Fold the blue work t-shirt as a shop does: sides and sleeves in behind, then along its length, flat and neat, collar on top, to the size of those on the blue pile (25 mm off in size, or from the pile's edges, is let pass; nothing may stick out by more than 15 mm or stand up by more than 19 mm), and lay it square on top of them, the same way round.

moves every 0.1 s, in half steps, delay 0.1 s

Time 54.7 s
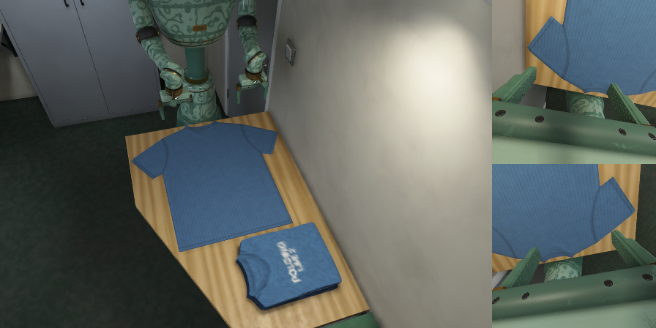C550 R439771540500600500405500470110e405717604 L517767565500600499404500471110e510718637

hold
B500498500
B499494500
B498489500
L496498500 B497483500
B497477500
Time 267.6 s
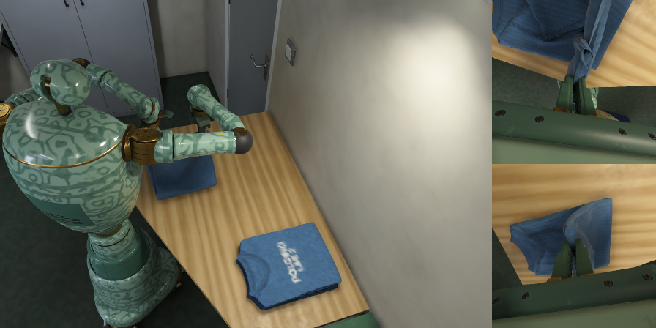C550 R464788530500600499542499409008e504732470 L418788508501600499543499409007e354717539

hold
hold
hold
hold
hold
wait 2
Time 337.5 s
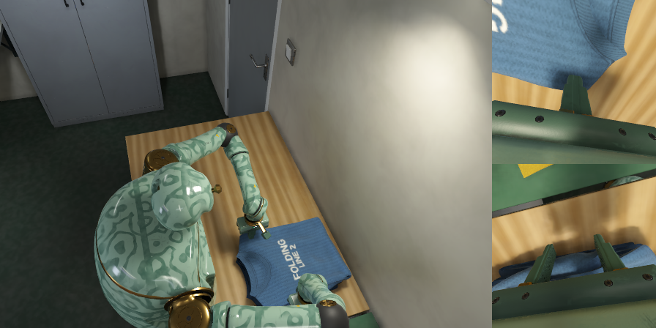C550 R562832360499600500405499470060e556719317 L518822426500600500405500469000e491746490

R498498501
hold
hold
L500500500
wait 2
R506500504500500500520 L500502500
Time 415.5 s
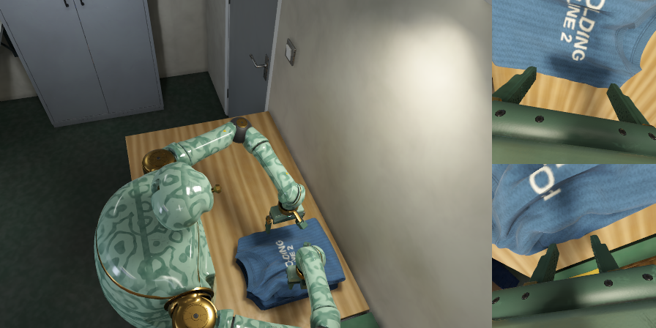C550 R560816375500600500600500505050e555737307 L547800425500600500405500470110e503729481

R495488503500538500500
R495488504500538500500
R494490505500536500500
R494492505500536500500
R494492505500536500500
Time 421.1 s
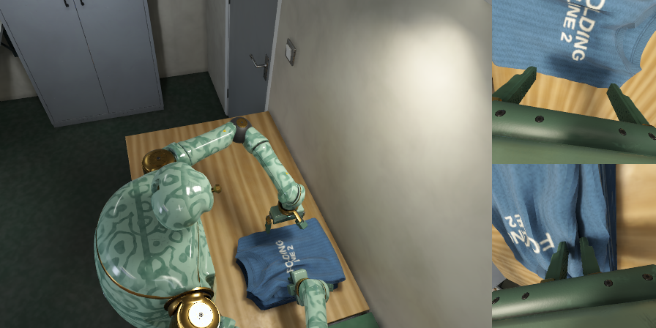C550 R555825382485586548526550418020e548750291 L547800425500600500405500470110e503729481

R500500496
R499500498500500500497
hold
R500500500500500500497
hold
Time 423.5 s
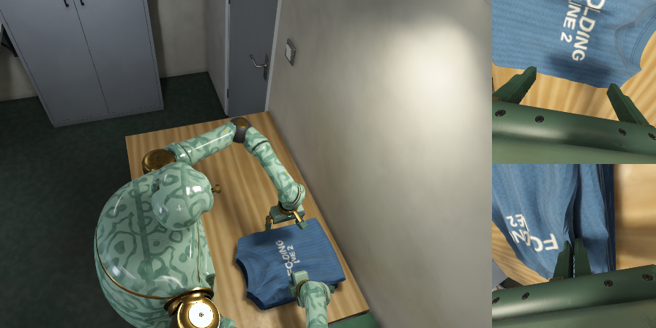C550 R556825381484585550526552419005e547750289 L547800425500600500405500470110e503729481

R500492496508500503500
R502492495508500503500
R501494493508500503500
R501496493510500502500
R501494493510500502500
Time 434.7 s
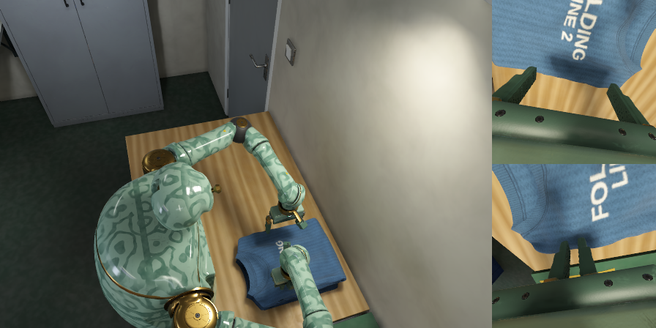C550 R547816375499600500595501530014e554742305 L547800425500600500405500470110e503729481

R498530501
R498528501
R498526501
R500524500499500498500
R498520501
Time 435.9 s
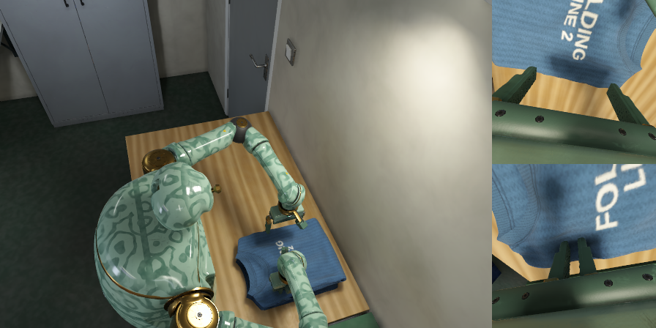C550 R547826375500600500595500530014e552749307 L547800425500600500405500470110e503729481

R499502498
R500504500
hold
hold
R499502498
R499504498
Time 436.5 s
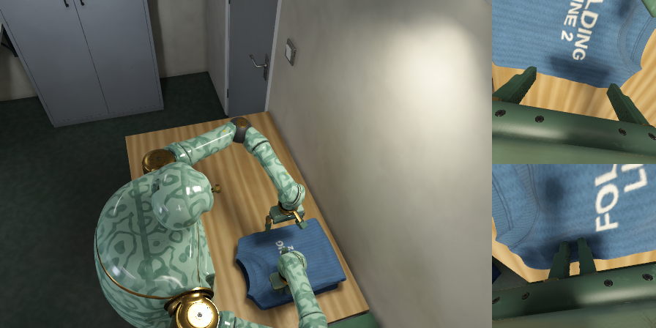C550 R547827375500600500595500530014e552749307 L547800425500600500405500470110e503729481

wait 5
R500502500
hold
R498498501
R497472499
R499448503
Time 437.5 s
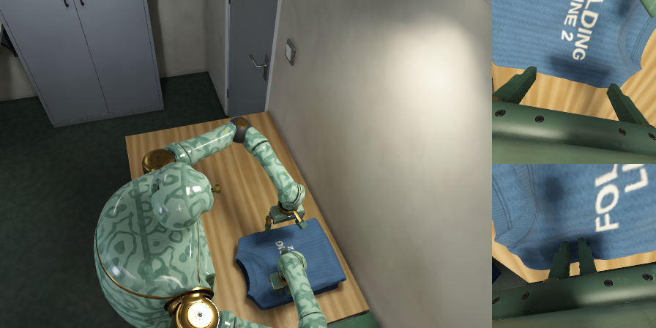C550 R547827375500600500595500530014e552749307 L547800425500600500405500470110e503730481

R495456527
R489486547501500502500
R491522537
R497546512
R499540498
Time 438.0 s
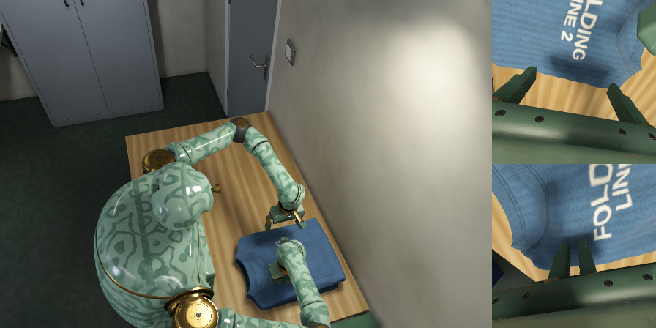C550 R546822382499600500595501530014e554747313 L547800425500600500405500470110e503729481

R499522498
R498510501
hold
hold
R499494498
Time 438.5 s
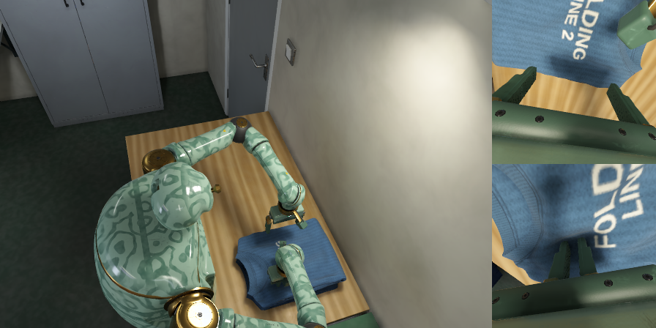C550 R546828382500600500595500530014e552751313 L547800425500600500405500470110e503729481

R500468500
R500444504
R497454526
R495488545
R497524535
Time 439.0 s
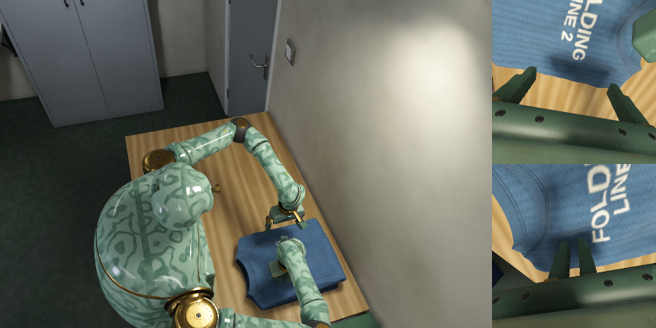C550 R546820384500600500595500530014e554745315 L547800424500600500405500470110e503729481

R499546512
R499542498
R498526496
hold
R498504501
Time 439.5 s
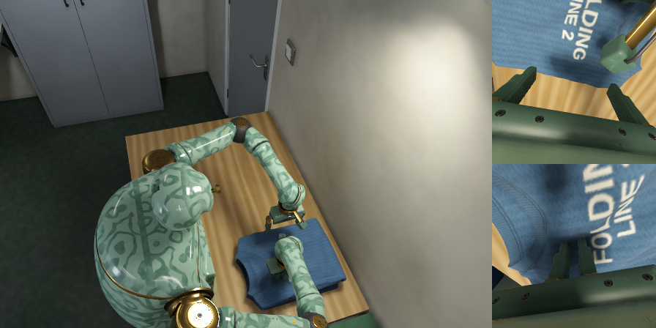C550 R545827389499600500595500530014e552751320 L547800424500600500405500470110e503729481

hold
R499496498
R500466500
R500442504
R505456529
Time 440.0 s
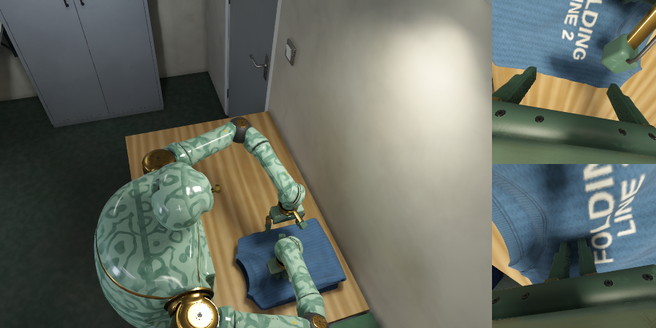C550 R545825389500600500595500530014e553749320 L547800425500600500405500470110e503730481

R508488549
R507522539
R502546513
R499542498
R499524498
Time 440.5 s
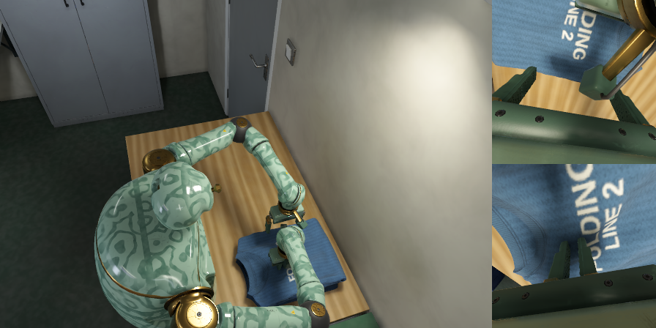C550 R547825396499600500595501530014e552749327 L547800425500600500405500470110e503729481

R498510501
hold
hold
R499494498
R499466498
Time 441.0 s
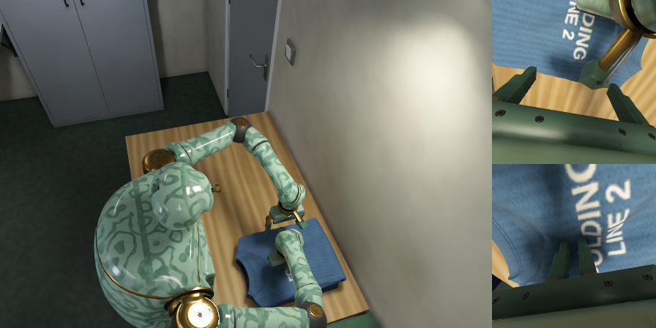C550 R547828396500600500595500530014e552752327 L547800425500600500405500470110e503729481

R499440498500500500537
R501442493
R500460487500500500532
R501466478
R502466471500500500518
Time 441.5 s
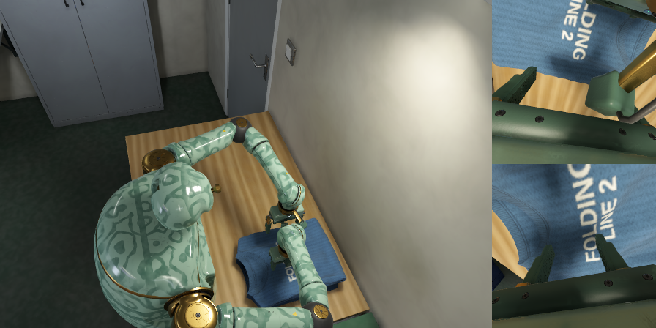C550 R547817395500600501595500530066e554744324 L547800425500600500405500470110e503729481

R501466464
R504470461498500501515
R502476457498500501500
R505482458500500500511
R504488461
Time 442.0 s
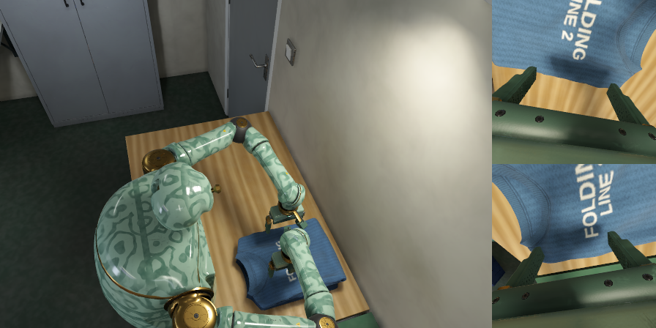C550 R547808385500600500595500530099e555738314 L547800425500600500405500470110e503730481

R503492468
R500496480
R499498494
hold
hold
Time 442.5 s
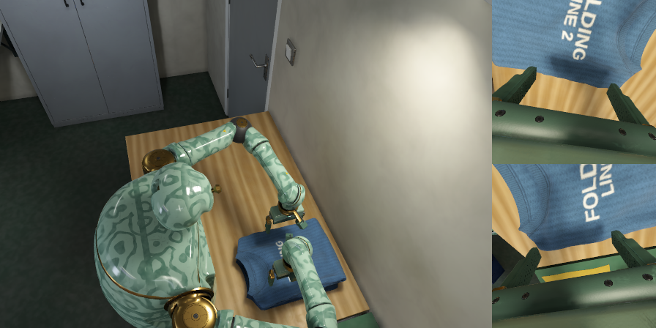C550 R548807378500600501595500530110e555737307 L547800425500600500405500470110e503730481

hold
hold
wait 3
R508500503 L488502497
R520500506 L478504495
R528500507 L471506494
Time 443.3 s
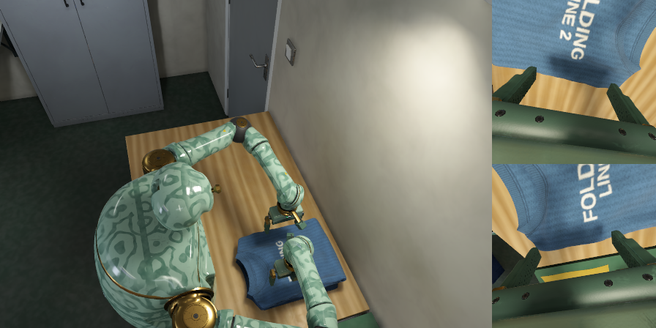C550 R549807379500600500595500530110e555737307 L545801424500600500405500470110e503730481

R532500507499500498500 L466506494
R533500509 L464506490
R533500509 L464506490
R529502506 L468506493
R524502504 L476504496
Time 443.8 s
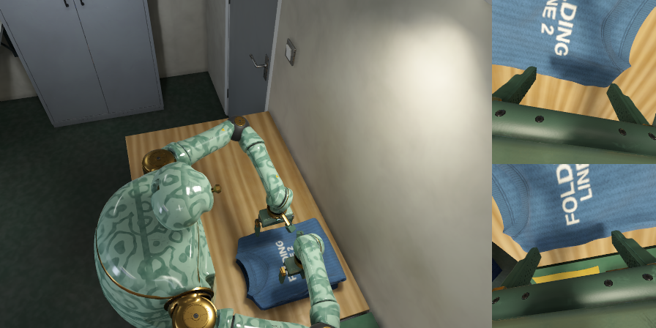C550 R558807381500600500595500530110e555737310 L536803422500600500405500470110e501730483

R512500503 L486502498
hold
hold
hold
R510516498500500500460 L498520487500500500460
R517532494500500500460 L498542477500500500460
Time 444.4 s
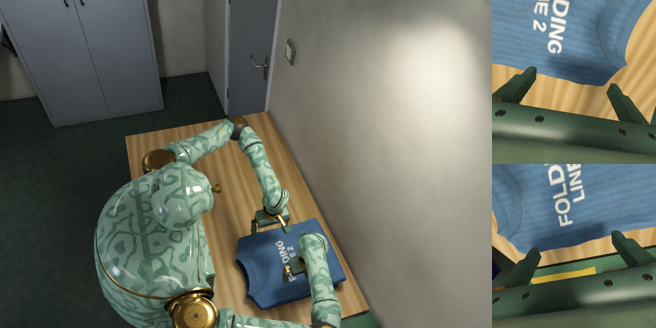C550 R561807381500600500595500530110e555737310 L534803422500600500405500470110e500730484

R521538492500500500460 L499552474501498502460
R522538494500500500460 L497550475500500500460
R520538495500498500460 L495550476500500500468
R518538496500500500487 L496550478
R512542497 L499552485
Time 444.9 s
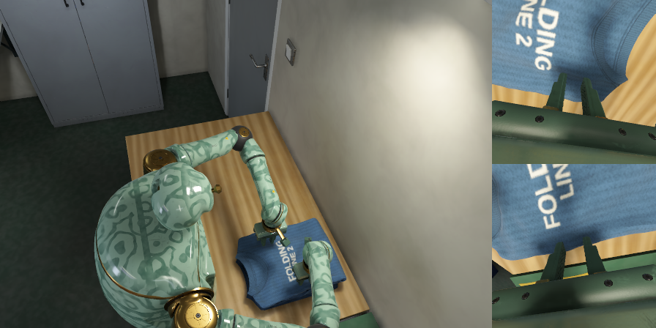C550 R566817380500600500595501530029e554744311 L533816415499600500405499470024e504739478

R504548498 L499554494
R500536500 L497540499
R500520500 L498522501
R498510501
R499504498 L500502500
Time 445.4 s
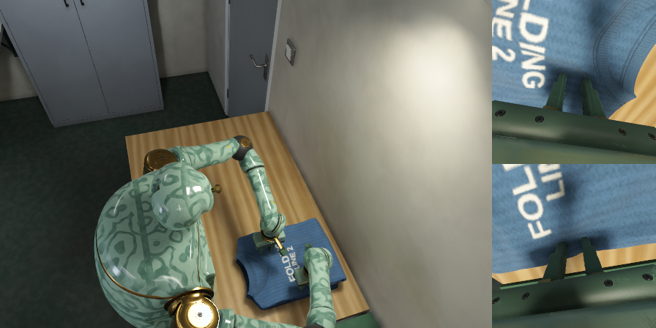C550 R568827380500600500595501530024e553750312 L533828413499600500405499470024e505747475

hold
R500496500 L498496501
R500470500 L500468500
R504448500 L505444502
R527460510 L528456507
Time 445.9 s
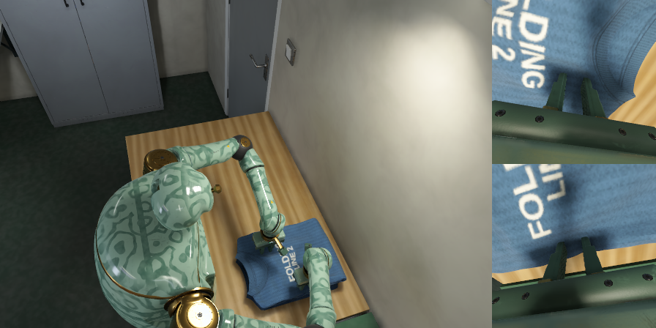C550 R568825379500600500595500530025e553749312 L533825413500600500405500470024e505745476

R551484518 L554484512
R563498521 L569500516
R562504519 L565506516
R536522512 L538524511
R511542504 L511542504499500498500
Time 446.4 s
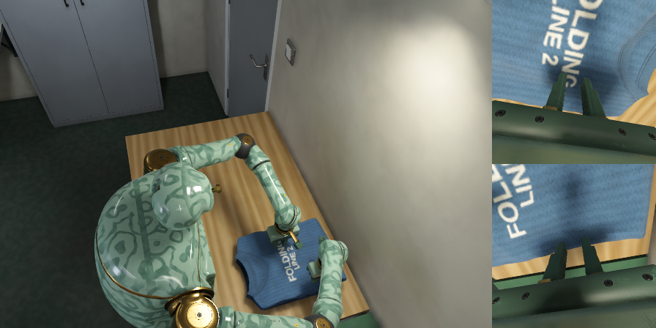C550 R581820384499600500595501530025e554747319 L547820417499600500405499470024e507742473

R500538500 L499540498
R498522501 L499524498
hold
R499504498 L498502501
R500502500
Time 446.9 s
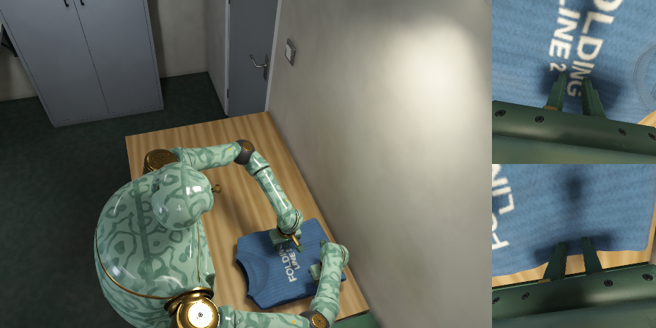C550 R582827384500600500595500530024e552751322 L548828417499600500405499470024e507748471

R500496500 L500498500
R500470500 L500470500
R504446500 L504444500
R526456508 L528456507
R548486517 L553484515
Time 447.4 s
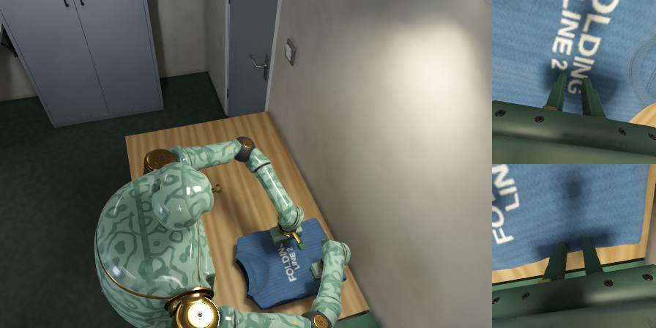C550 R583822384500600500595500530025e553748320 L549822417500600500405500470024e507744472

R561500522 L566500518
R560506520 L563506517
R536524512 L537524509
R511542504 L512544503
R500538500 L500540500
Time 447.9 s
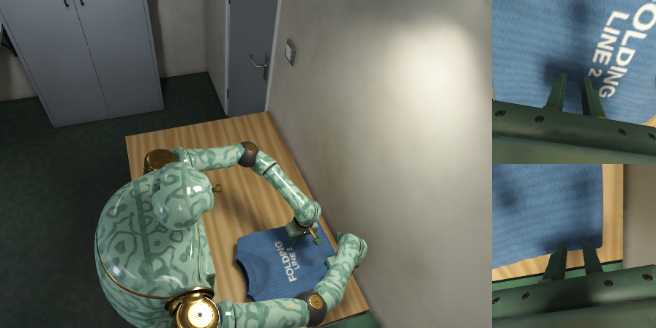C550 R596822388499600500595501530025e551749335 L563822421499600500405499470024e510746466

R500522500 L497524499
R499510498 L498510501
hold
hold
R500498500 L500498500
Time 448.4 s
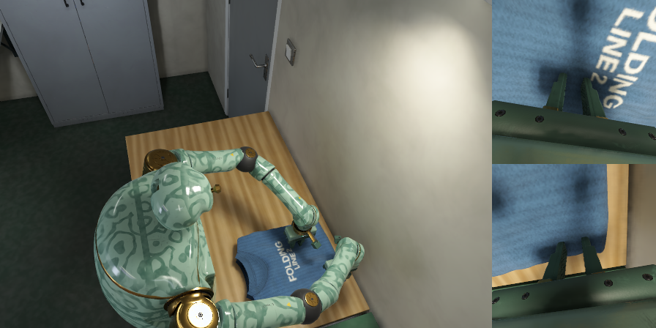C550 R596827388500600500595500530025e549752337 L563828420499600500405499470024e510749464

R500472500 L500470500
R496446500 L500444504500500500512
R471456509e514472473 L499456522
R444484522 L499484545
R433498527 L498498556
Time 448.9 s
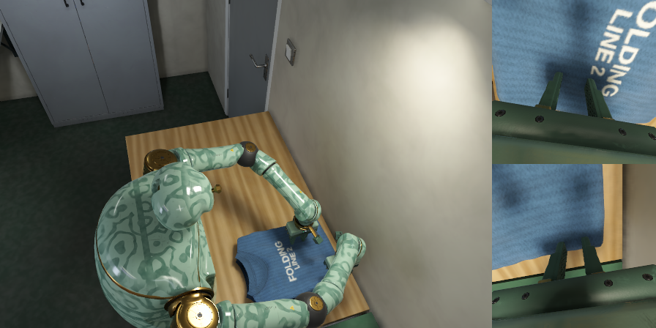C550 R594820389500600500595500530025e552748332 L563820423500600500405500470036e509745467

R433500527 L499500558
R431498526 L501498557
R436502524 L500502551
R459524515 L500524533
R485546505 L499544512
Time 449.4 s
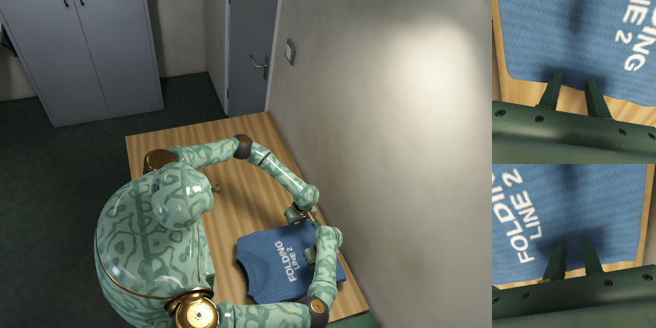C550 R576820396501600500595500530025e552748330 L563820438499600500405499470036e505745475

R498540501 L500540500
R499522498 L499522498
R499508498 L497508499
L498504501
R500502500
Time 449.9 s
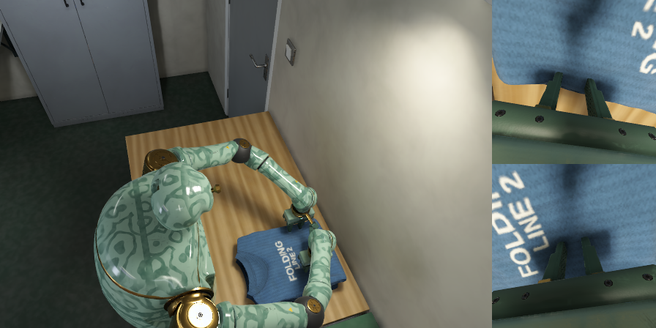C550 R574828397500600500595500530024e551752332 L563828439499600500405499470036e504749474

R500498500 L500496500
R500470500 L500470500e502476508
R496444497500500500495 L504446500500500500492
R480454485 L527456510
R462482471 L552482515
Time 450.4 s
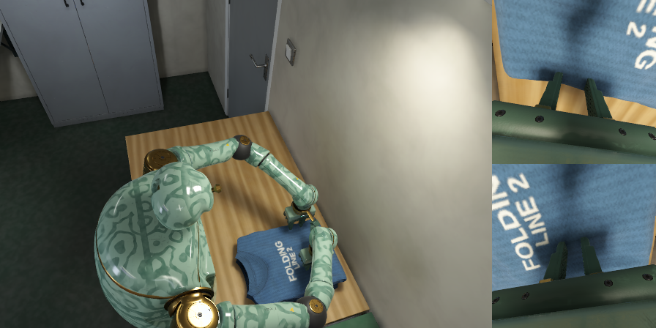C550 R574822397500600500595500530019e552749330 L564822439500600500405499470034e505745475

R456498463 L564498518
R459506464 L562504519
R475526479e500506480 L536526512
R488544493 L511544504
R496538500 L501540502
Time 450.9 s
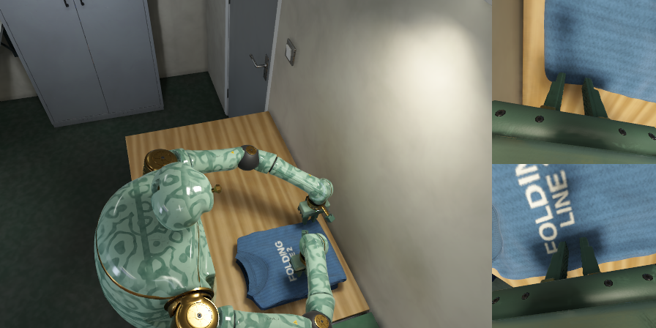C550 R565822389500600500595500530019e553748320 L578822443498600499405498470028e511747463

R498522501 L501524502
R499510498
hold
hold
R500496500 L499498498
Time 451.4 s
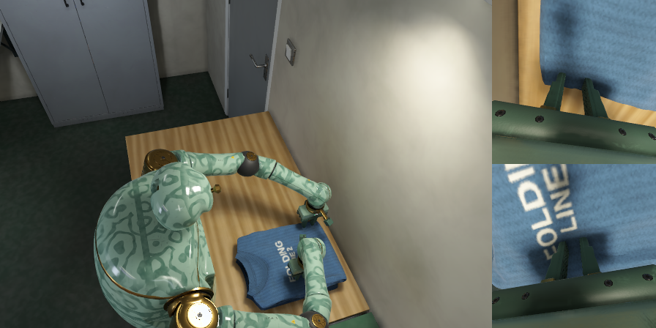C550 R564828389500600500595500530019e552751321 L578828444499600500405499470028e511751460

R500470500 L499470498
R500444500 L500446500
R498456501 L498456501
R498484501
hold
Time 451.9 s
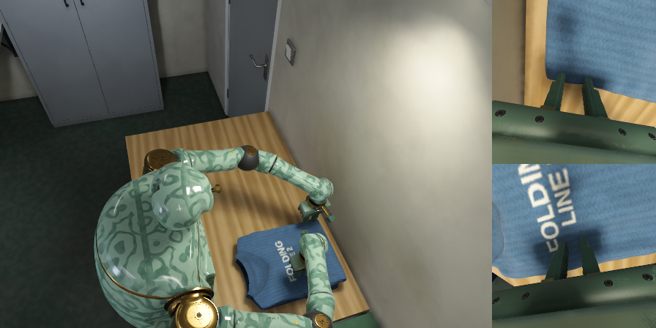C550 R564820389500600500595500530019e554746320 L578820444500600500405500470028e511747464

hold
R503490496500498500529 L496486497500500500521
R504480494500498500540 L493472494500500500533
R507474492500500500540 L487462491e495472522
R508472489500500500523 L483460488500500500515e494468525
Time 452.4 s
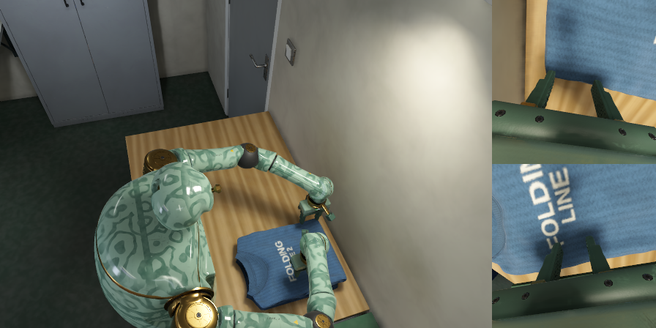C550 R565818389500600500595500531052e554745319 L577817443499600500405499470061e510745466

R508468489 L478458486
R510464489500500500514 L471458481500500500514
R510464489 L463462478
R510466489500500500513 L459466475498500501512
R508468489 L457472474
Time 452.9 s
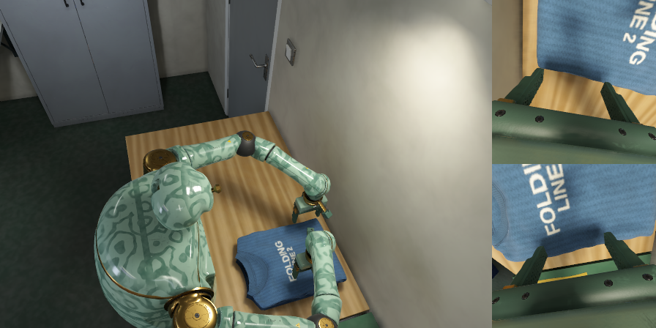C550 R568809386500600500595500530089e555740316 L570806439500600500405500470089e508737473

R509470491500500500508 L455474475500502500509
R507474492 L458480476
R506478493 L466486479
R505486496 L479494488
L492498497
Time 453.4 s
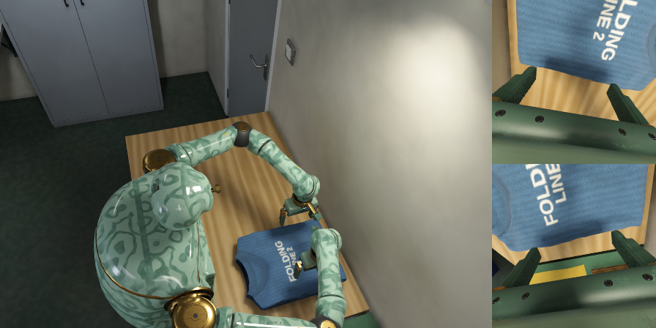C550 R570802383500600500595500531110e556735313 L560801432501600500405501470110e504733479

hold
hold
R488498497 L488498494
R475498494 L478496491
R468496493 L470496488
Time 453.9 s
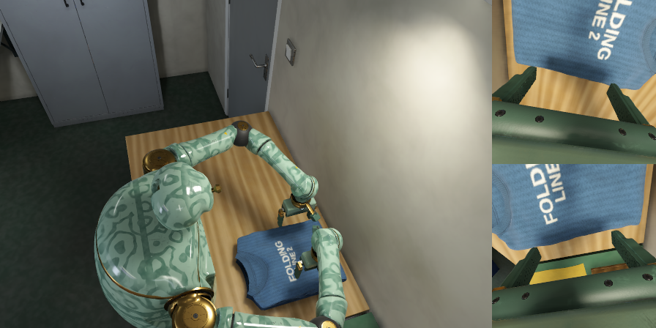C550 R570801383500600500595500531110e556735313 L558800432500600500404500470110e504732480

R464496495 L465496488501500502500
R463496493 L465496486
R465496492500502500500 L465496486
R468496493 L468496489
R473498495 L475496490
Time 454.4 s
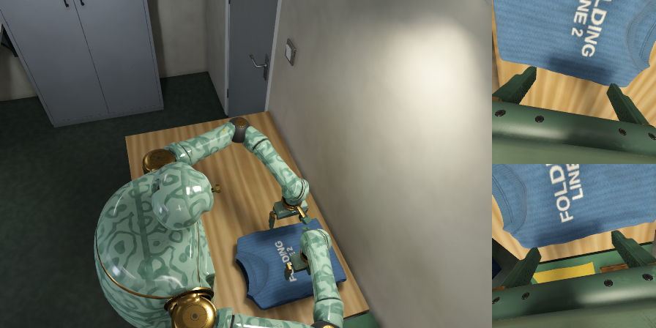C550 R560801381500600500595500530110e555734310 L549800428500600500405500470110e502730482

R483498497500500500500 L486498493
hold
hold
R500500500
L496500502500498500485
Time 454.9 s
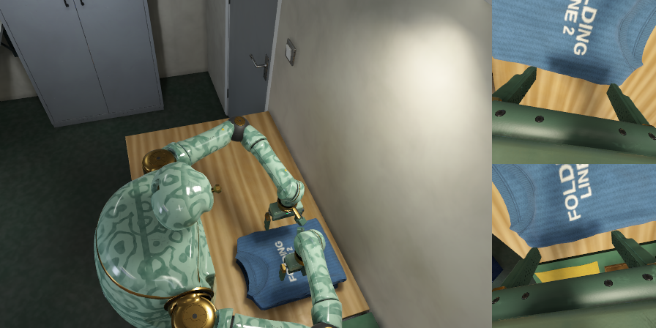C550 R557800380500600500596500530110e555733309 L546799427500600500405500470110e501730483

L490504507
L484508517500500500484
L475514523
L472518524500500500492
L473522526
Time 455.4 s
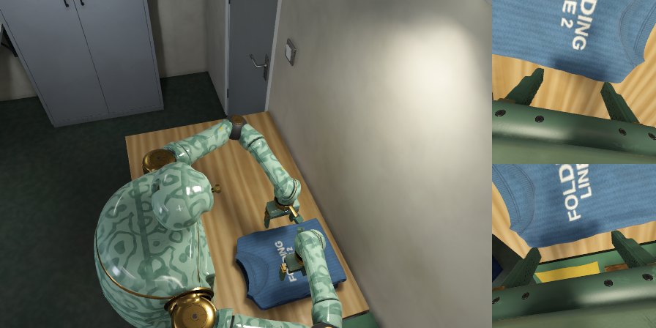C550 R557800380500600500596500530110e555733309 L543801430500600500405500470089e499731486

L473524526500500500491
L473528526
L474532524500500500491
L476536520
L478538519500500500492
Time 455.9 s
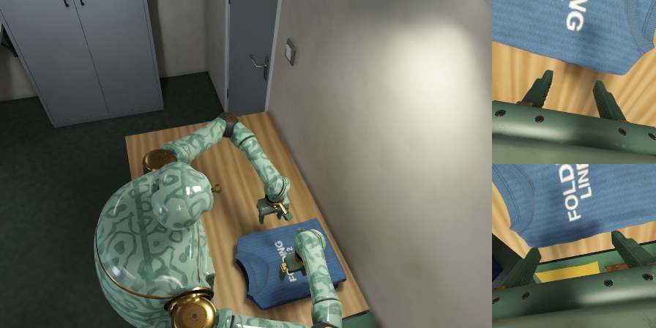C550 R557800380500600500596500530110e555733309 L536808437500600500405500470063e491735492

L481538516
L484540512500500500492
L486540509
L490540507500500500493
L494540505
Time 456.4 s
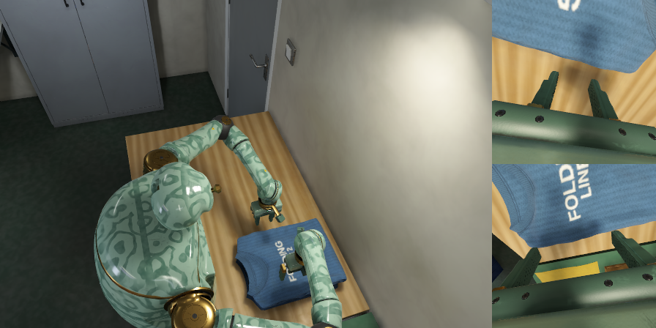C550 R557800380500600500596500530110e555733309 L531819441500600500405500470047e487742495

L495538503500500500496
L496532500
L496526497
L499514498
hold
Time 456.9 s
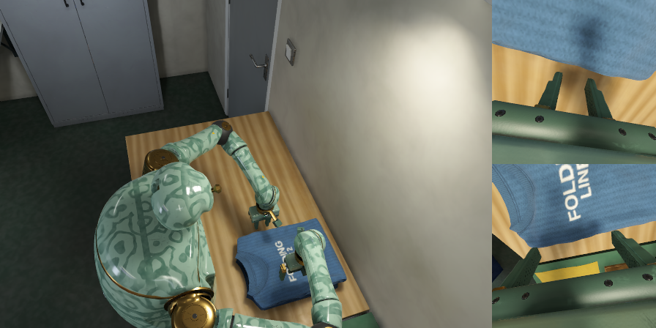C550 R557800380500600500596500530110e555733309 L530829442499600500405499470036e486747494

L500500500
hold
hold
L502498495502500499500
L505498491
L504500489
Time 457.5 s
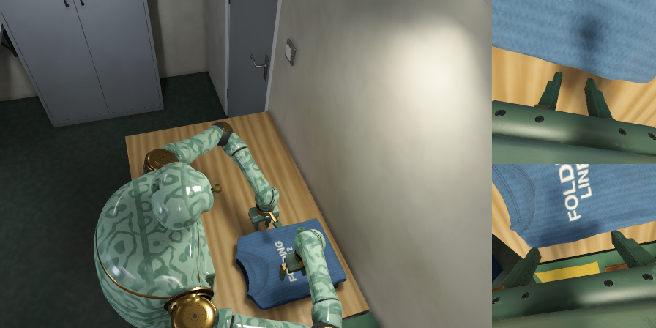C550 R557800381500600500596500530110e555733309 L530830441500600500405500470036e487748493

L504500489
L504500489
L504498489
L501498488
L501498488
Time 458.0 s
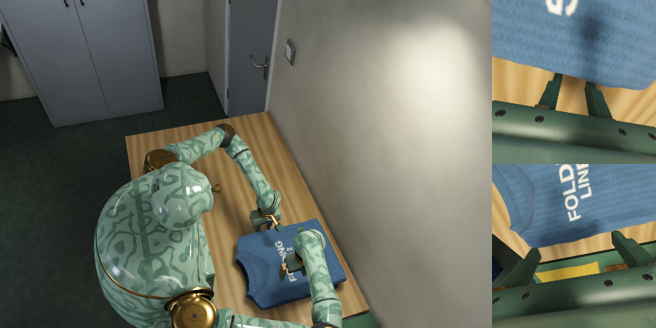C550 R557800380500600500596500530110e555733309 L531830438500600500405500470036e489748491

L502500490
L503500492
L501500493
hold
hold
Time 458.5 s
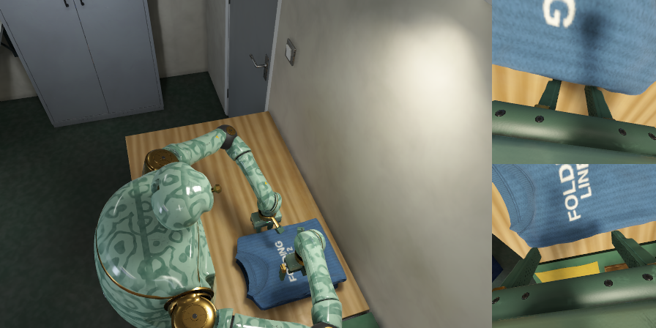C550 R557800380500600500596500530110e555733309 L532830436500600500405500470036e491748490

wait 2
L499498507
L495496513
L492496515
L491498513
L489500514
